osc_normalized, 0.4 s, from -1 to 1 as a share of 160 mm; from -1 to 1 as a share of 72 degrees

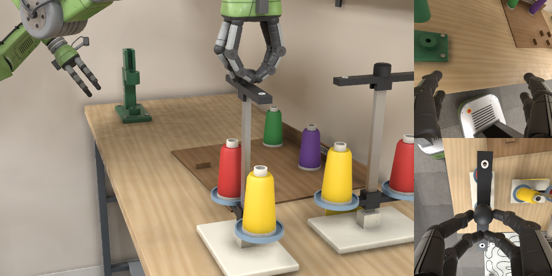R 363 -692 338, 0 0 -100, 98 -19 0, 25, tips 18 -20 147, 18 22 147, -18 7 142, -18 -6 142. L 345 198 147, 45 -47 -76, -32 -88 35, 126, tips 18 74 147, 18 -74 147, -18 -74 147, -18 74 147. Base. Camera -117 -1440 516, 45 84 -31, 88 -47 -1

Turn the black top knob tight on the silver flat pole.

[-0.068, 0.055, 0.001, -0.002, 0.002, -0.661, 0.84, 0.000, -0.006, 0.000, 0.000, 0.012, 0.006, 0.000, 0.006, 0.000, 0.000, -0.006, 0.000, 0.000, 0.000, 0.000, 0.000, 0.000, 0.000, -1.00, 0.000, 0.000, 0.000, 0.000, 0.000, 0.000, 0.000, 0.000, 0.000, 0.000, 0.000, 0.000, 0.000, 0.000, 0.000]
